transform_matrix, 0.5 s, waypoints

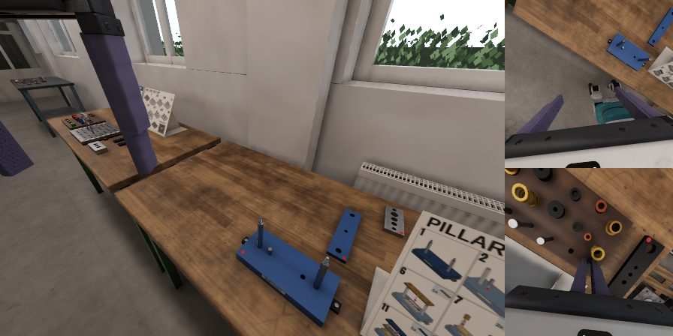R 245 -695 42, 0 0 -100, -24 -97 0, 11. L 328 178 429, 0 0 -100, 0 -100 0, 128. Base. Camera 159 -2 528, 84 -2 -55, -2 -100 0
right matrix: 0.971 -0.237 0.002 0.245 -0.237 -0.971 0.002 -0.695 0.001 -0.002 -1.000 0.042; gripper: 0.011
left matrix: 1.000 0.000 0.000 0.328 0.000 -1.000 -0.001 0.178 0.000 0.001 -1.000 0.429; gripper: 0.128
base: 0.000 0.000 0.000

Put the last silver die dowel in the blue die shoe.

right matrix: 0.972 -0.234 -0.001 0.254 -0.234 -0.972 0.002 -0.686 -0.002 -0.002 -1.000 0.098; gripper: 0.000
